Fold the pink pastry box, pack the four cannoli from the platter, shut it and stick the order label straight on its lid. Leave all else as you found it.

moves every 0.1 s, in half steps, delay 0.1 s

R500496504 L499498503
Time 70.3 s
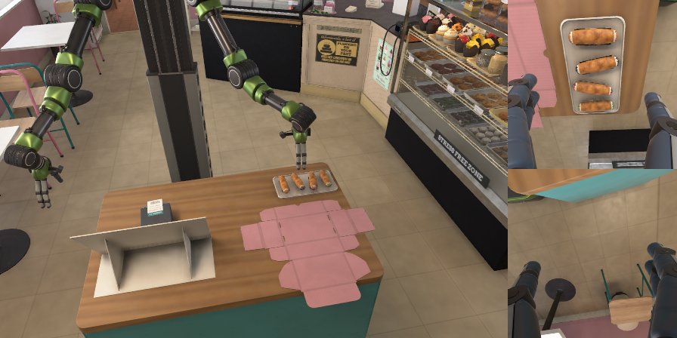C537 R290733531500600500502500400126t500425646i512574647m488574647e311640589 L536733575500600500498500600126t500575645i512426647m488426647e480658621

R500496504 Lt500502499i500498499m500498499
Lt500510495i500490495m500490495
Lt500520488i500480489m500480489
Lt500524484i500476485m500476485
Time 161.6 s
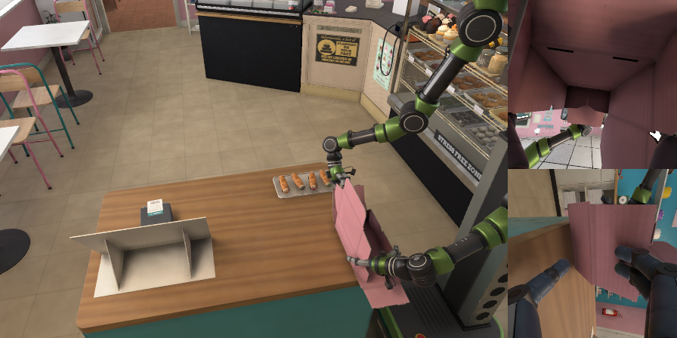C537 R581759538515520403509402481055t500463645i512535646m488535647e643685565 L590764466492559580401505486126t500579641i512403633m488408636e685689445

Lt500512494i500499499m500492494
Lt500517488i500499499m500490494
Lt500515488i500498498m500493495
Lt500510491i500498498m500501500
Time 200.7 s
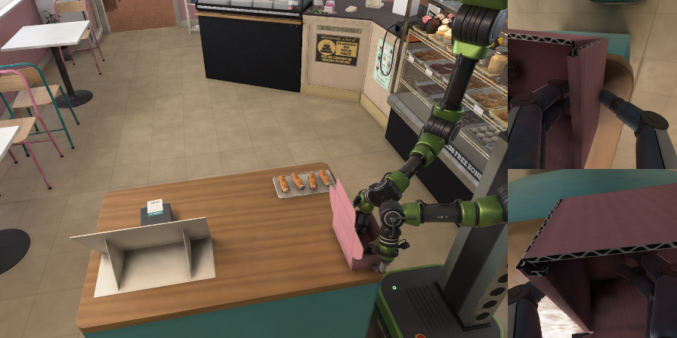C537 R583770510466594495513499401059t500464645i512545647m488535646e665689550 L592769463487595530510531405020t500515643i512477646m488479646e680689448

R507524506512502502500i500488499 L501498504
R508524510511502500500i500487499 L500498500499498503500t500483492i500516495m500518494
Ri500486500 L501498497t500482492
R508522514508500499500i500485501 L502498493t500481491i500517494m500520493
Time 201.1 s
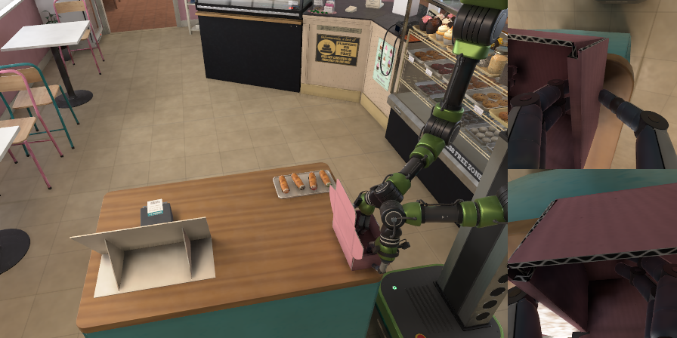C537 R583771509465594497512501401058t500464645i512542645m488535646e664689549 L592769463485594530511531406019t500514643i512478646m488479646e680689448

Ri500484501 L502496493
Ri500483501 L502496493t500480490i500519493m500522492
Ri500481501 L502496493502500499500
Ri500480501 L502496493509500501500t500479489i500520493m500523491
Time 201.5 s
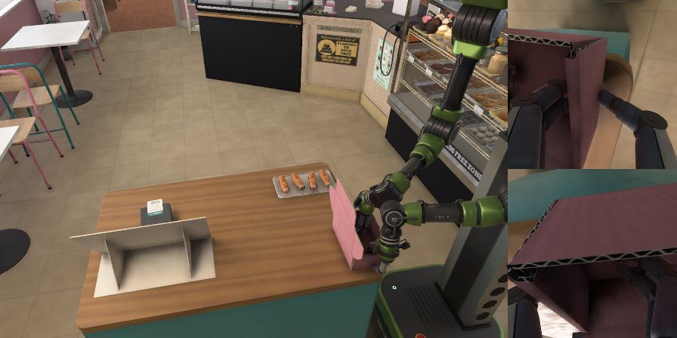C537 R583771509465594496512500401058t500464645i512542645m488535646e664689549 L592769462485594529510531406018t500513643i512478646m488478647e680689448

Ri500478501 L503494490518500502500
Ri500477500 L503494490523502504500t500478488i500522492m500524490
Ri500477500 L501492491526502505500t500478488i500522492m500525490
Ri500476499 L502492493526502505500t500479489i500521492m500524490
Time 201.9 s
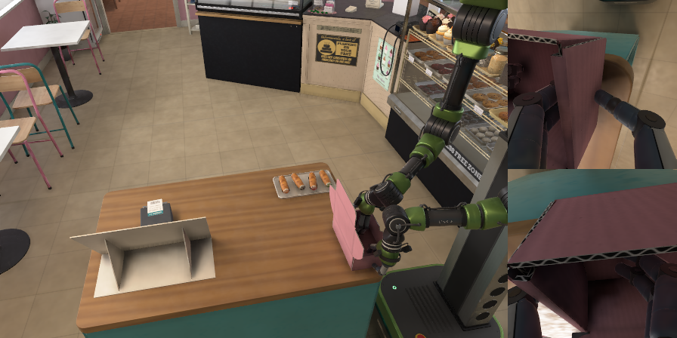C537 R583770509465594496512500401057t500464645i512540646m488535646e664689549 L592769461485591539509541409009t500509641i512482645m488483645e682689447

L500490494526502505500m500520492
Ri500480500 L500490494526502505500i500518493m500521491
L500490494524502506500i500519492m500522490
L498490494517502504500t500483491
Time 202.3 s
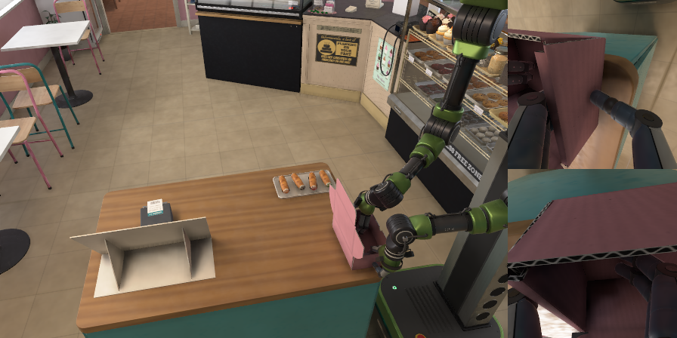C537 R583770509465594496512500401055t500464645i512536646m488535646e664689549 L592769461483584552507554416004t500506640i512485646m488485646e683689446

Li500519491
hold
hold
L500500500500500500500
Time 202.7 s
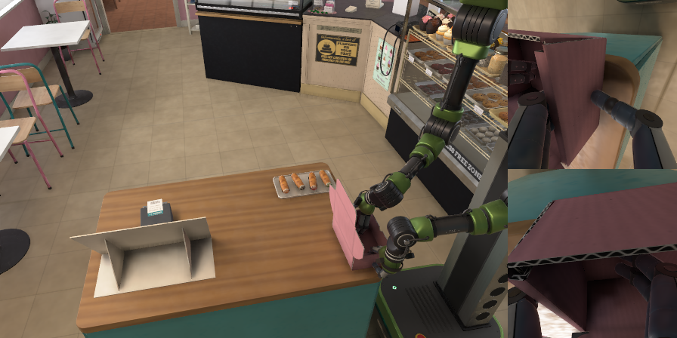C537 R583770509465594496512500401055t500464645i512536647m488535646e664689549 L592769461483583554507555417004t500506640i512485646m488485646e684689446

hold
hold
Lt500484492
Ri500480498 L499500503500500500500
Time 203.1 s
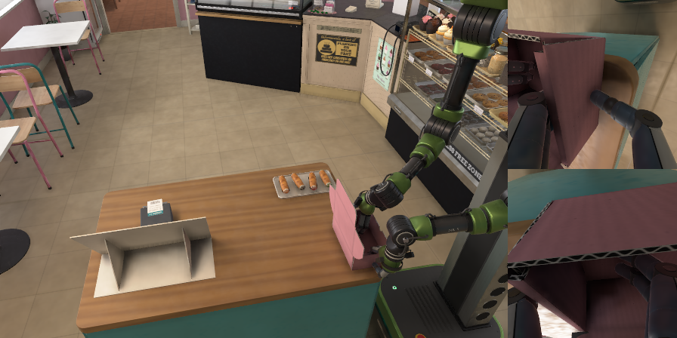C537 R583770509465594496512500401055t500464645i512536647m488535646e664689549 L592769461483584552507554416004t500506640i512485646m488485646e683689446

hold
hold
hold
Rt500500501 L499500503500500500500m500523488
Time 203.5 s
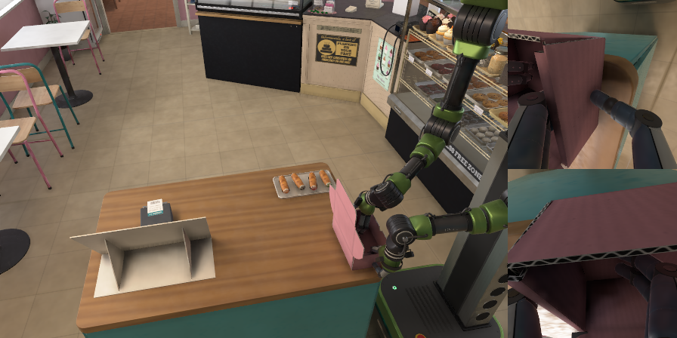C537 R583770509465594496512500401055t500463645i512535647m488535646e664689549 L592769461483584551507552415004t500506640i512485646m488485646e683689446

Ri500481499
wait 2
Ri500482498 Lt500486493m500522489
Lt500493497i500509496m500511495
Lt500501500i500499500m500499500
Ri500482499 Lt500502500i500498500m500498500
Rt500501499 Lt500503500i500497500m500498500
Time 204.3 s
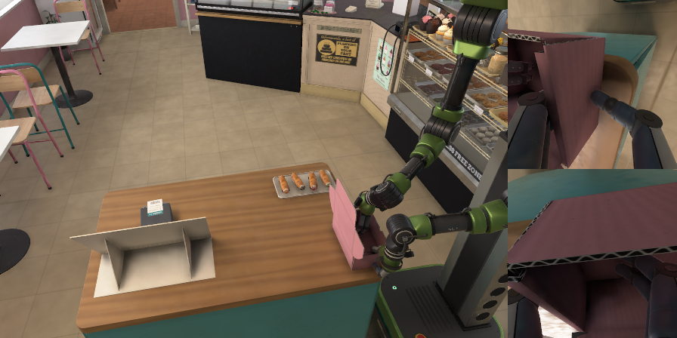C537 R583770509465594496512500401055t500463646i512535646m488535646e664689549 L592769461483585550507552415005t500506640i512484646m488484646e683689446

Lt500503501i500497500m500497500
Lt500511503i500493500m500493500
Lt500516504i500493500m500493500
Ri500482499 Lt500514504i500496501
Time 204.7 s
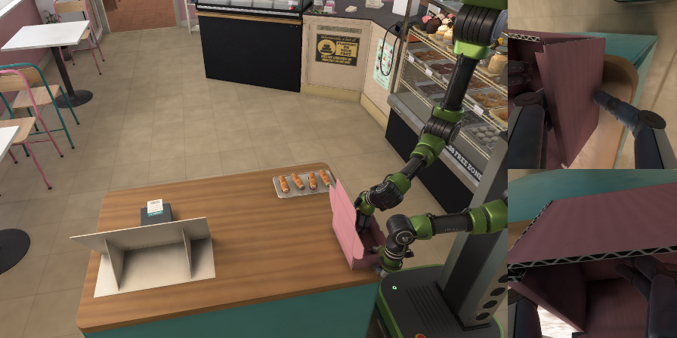C537 R583770509465594496512500401055t500463645i512535646m488535646e664689549 L592769461483584551507552415014t500511641i512479646m488480646e683689446

hold
Ri500483499
Lt500502501
hold
hold
Lt500502500
hold
Lt500503500
Rt500501501i500483500 L500502504t500503501
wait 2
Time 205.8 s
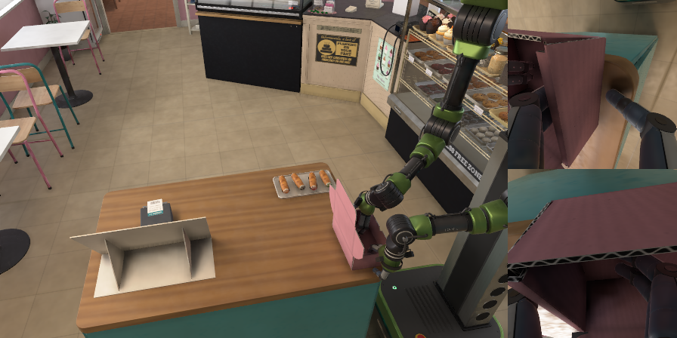C537 R583770509465594496512500401055t500463645i512535646m488535646e664689549 L592769461483584551507553415033t500525645i512475647m488475646e683689446

hold
L496470506488498498500t500503501
Rt500500499 L492436507474496495500
L490406508463496493500t500501500
L493400505458496493500t500499499
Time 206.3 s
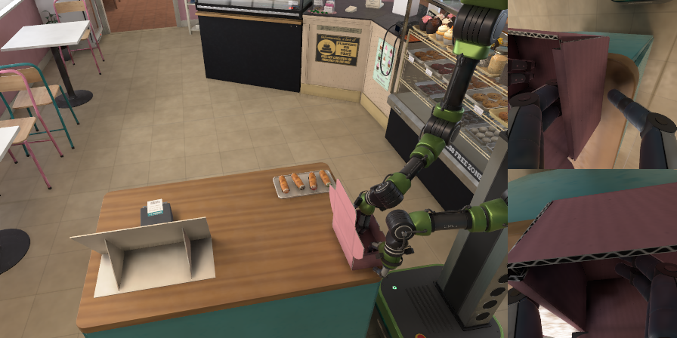C537 R583770509465594496512500401055t500464646i512536646m488535646e664689549 L592765462484587546508547412036t500528646i512475647m488475646e683689447

L497418488457496493500t500498499
L500446472458494493500
L502482473472496494500t500499500
L500506485
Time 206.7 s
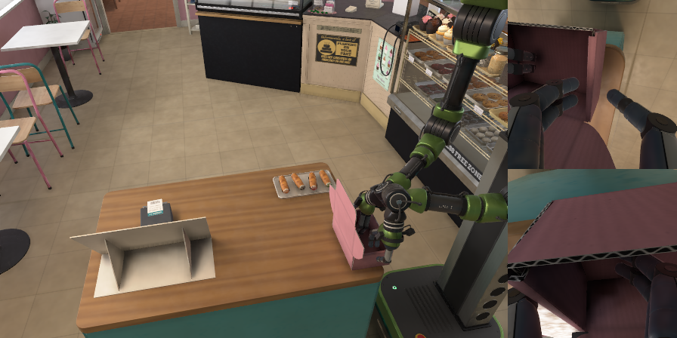C537 R583770509465594496512500401055t500464645i512536647m488535646e664689549 L592751459486597522512524404034t500527645i512475647m488475646e681689448

L500522496
L498526501
L499528503
L499526503498500501500
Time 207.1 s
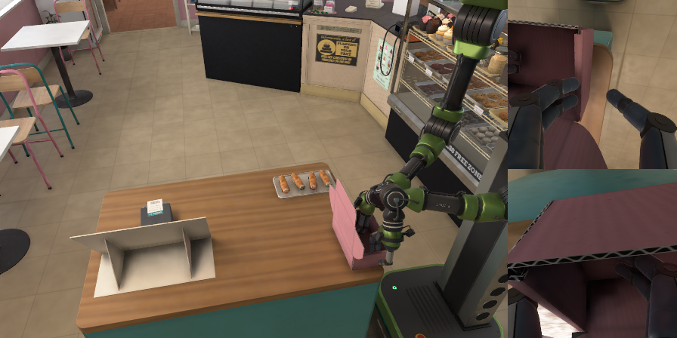C537 R583770509465594496512500401055t500464645i512536646m488535646e664689549 L592753457488598516514518403034t500526645i512475647m488475646e680689448

L499520503
R504522516 L501512502
R504508516 L500490500i500500501
R505492517508498499500 L500468504
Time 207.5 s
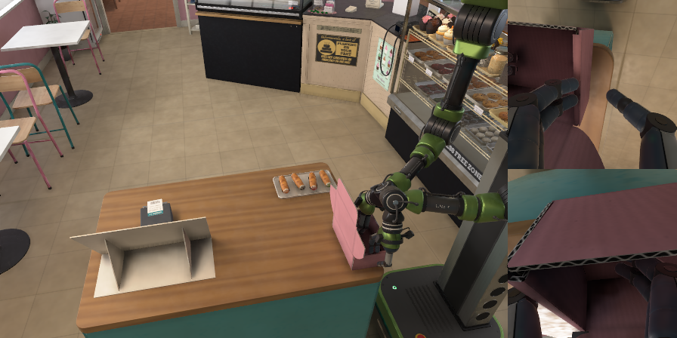C537 R583770509465593496512500401055t500464645i512536647m488535646e664689549 L592755457487598516513518403034t500526645i512475646m488475646e680689448

R503490525497494497500 L498466522496500500500i500500501
R500488528481488497500i500491498 L497482542491500499500
R501490530471484497500i500508500 L500524539
R501492530469484497500i500514500 L502558521
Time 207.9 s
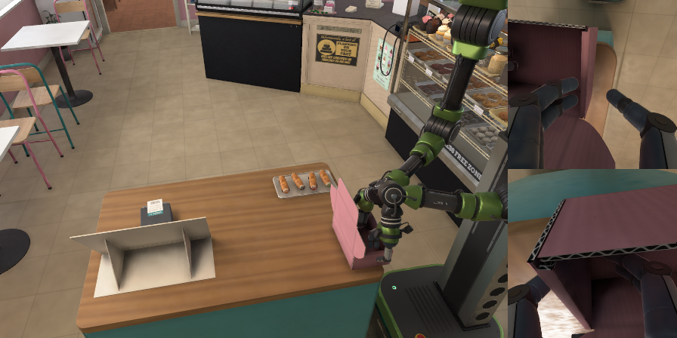C537 R583769512467594493515497401047t500464645i512520646m488535646e667690552 L591751460488598514514516402034t500526645i512475647m488475646e679689448

R502494521476488499500i500514501 L502582506
L502584499i500500499
L501560497
Ri500502500 L501530497
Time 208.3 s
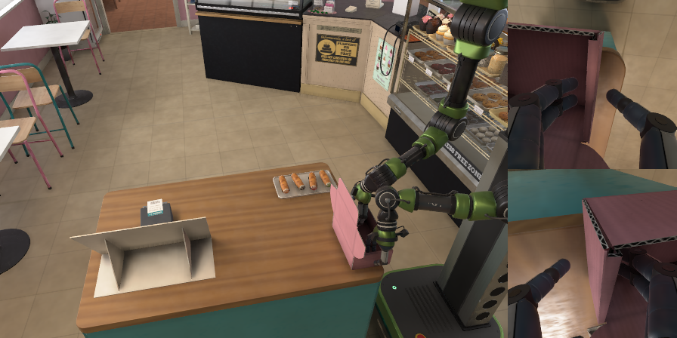C537 R584768516470592476522482404054t500464645i512534647m488535646e674689557 L591762463488599512514513402034t500526645i512475647m488475646e677689450

R500500500
hold
hold
hold
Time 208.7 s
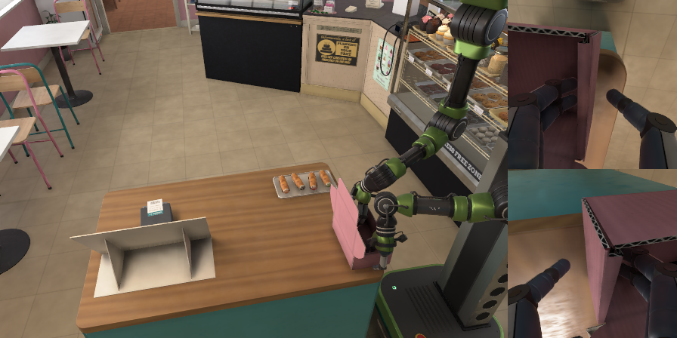C537 R583768516470592476522482404055t500464645i512535647m488535646e674689557 L591766462488599512514514402034t500526645i512475646m488475646e676689450

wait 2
L502498499
hold
L504498499
hold
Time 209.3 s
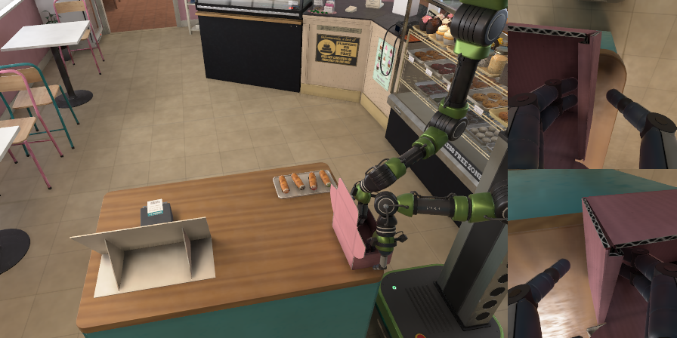C537 R583768516470592476522482404055t500464645i512535647m488535646e674689557 L591766462488599512514514402034t500526645i512475646m488475646e676689450

L502500499
hold
Rt500505500i500495500m500495500 L501502502t500495500i500504500m500505500
R503498501 L501504504
R503498501497500499500t500505500i500495500m500495500 L502506506t500495500i500504500
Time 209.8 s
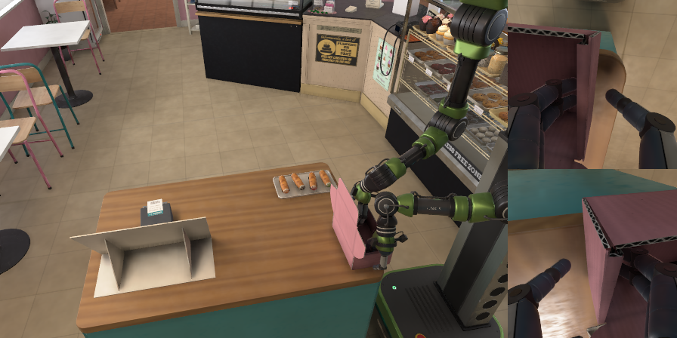C537 R583768516470592476522482404051t500466645i512533647m488533646e674689557 L591766462488599512514514402030t500524645i512476646m488477646e676689450

Rt500505500i500495500m500495500 L502508506t500495500i500504500m500505500
R501498502t500505500i500495500m500495500 L502506506t500495500i500504500m500505500
Rt500505500i500495500m500495500 L501504504t500495500i500504500m500505500
Rt500505500i500495500m500495500 Lt500495500i500504500m500505500
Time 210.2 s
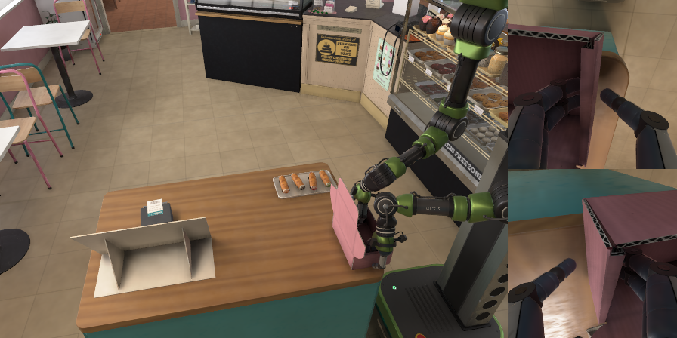C537 R583768516470592475522481404039t500472645i512528647m488528646e674689557 L591768463488599512514514402019t500518645i512481646m488483647e676689450

Rt500504500i500495500m500495500 Lt500495500i500504500m500505500
Rt500504500i500495500m500495500 Lt500495500i500504500m500505500
Rt500504500i500495500m500495500 Lt500495500i500504500m500505500
Rt500504500i500495500m500495500 Lt500501500i500504500m500501500
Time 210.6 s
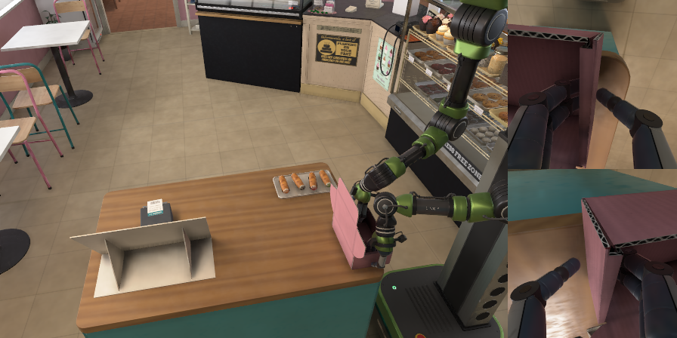C537 R583768516470592475522481404028t500477645i512522647m488522646e674689557 L591768463488599512514514402009t500513646i512485646m488487647e676689450

Rt500504500i500495500m500495500 Lt500501500i500504501
Rt500504500i500495500m500495500 Lt500498499i500499500m500502499
Rt500504500i500495500m500495500 Lt500486494i500507497m500510496
Rt500504500i500494500m500495500 Lt500476487i500516492m500518492
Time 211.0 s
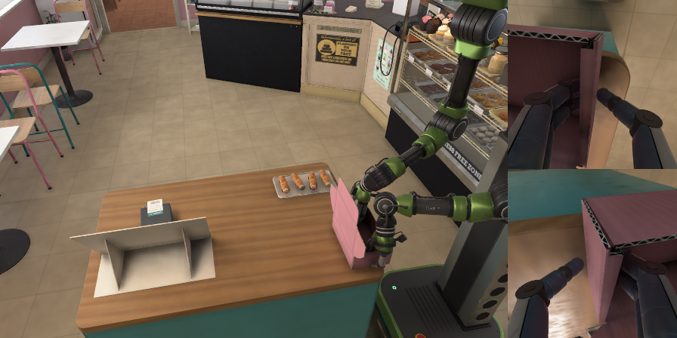C537 R583768516470592475522481404017t500482645i512516647m488516647e674689557 L591768463488599512514514402008t500513646i512487647m488488647e676689450

Rt500504500i500494500m500495500 Lt500470482i500523489m500525488
R503484501t500504500i500494500m500495500 L503486501t500473483
R503462501t500504500i500494500m500495500 L503462501i500522489m500525488
R503440501t500501500i500498499m500499500 L502442499t500474484
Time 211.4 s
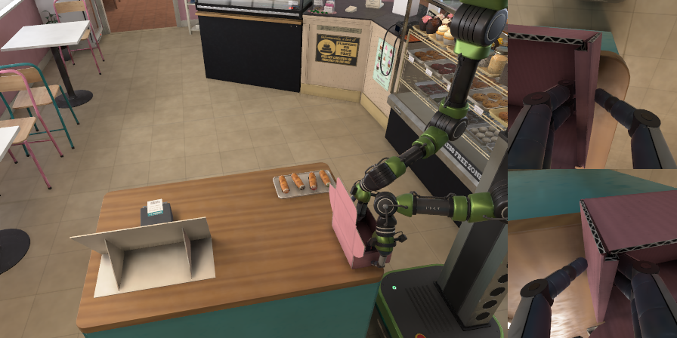C537 R583767516470592475522481404008t500486645i512511647m488511647e674689558 L591767463488599512514514402003t500509644i512489646m488489646e676689450

R502430499t500511495i500490495m500491496 L502430499
R502428499t500522488i500482490m500483491 L502428499
R502428499t500528482i500476487m500477487 L502428499
R503440501t500527484m500478488 L502440499
